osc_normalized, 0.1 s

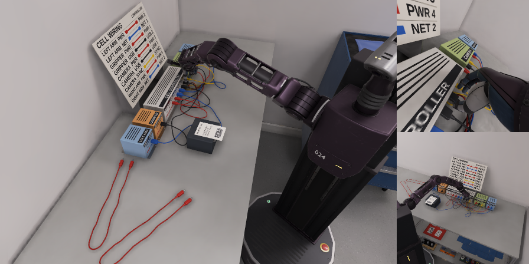R 59 -762 77, 8 -11 -99, -85 -52 -1, 25, tips 12 21 105, 21 58 106, 6 58 106, -8 35 49, -19 34 45. Base. Camera 743 68 831, -46 -50 -73, -74 68 0

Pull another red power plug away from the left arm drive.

[-0.006, 0.006, 0.008, 0.000, 0.000, 0.000, 0.39, 0.000, 0.000, 0.000, 0.000, 0.000, 0.000, 0.000, 0.000, 0.000, 0.000, 0.000, 0.000, -0.007, 0.002, -0.009, 0.000, 0.000, 0.000]
